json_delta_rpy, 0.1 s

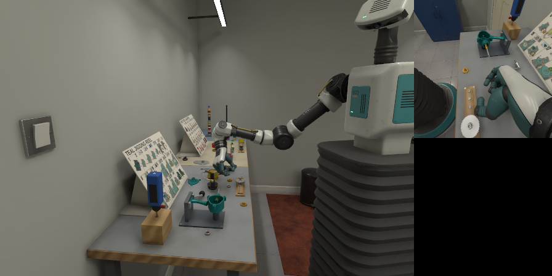R 469 -287 886, -48 28 -83, 65 75 -13, 17, tips 17 25 107, 17 70 107, 6 44 74, -10 40 66, -22 39 59. Base. Camera 709 772 1300, -11 -97 -21, -99 12 -2

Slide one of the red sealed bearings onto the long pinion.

{"arm": {"position": {"x": 0.8, "y": -3.7, "z": -2.4}, "rotation": {"roll": -0.4, "pitch": -2.7, "yaw": 3.1}}}
